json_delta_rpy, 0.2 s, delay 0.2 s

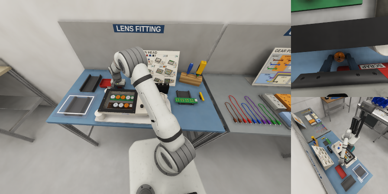R 619 277 -1, 0 0 -100, 20 98 0, 44. Base. Head -8 51. Camera -1 139 641, 62 -9 -78, -14 -99 0

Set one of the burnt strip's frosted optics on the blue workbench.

{"arm": {"position": {"x": -0.4, "y": 0.4, "z": 41.6}}}
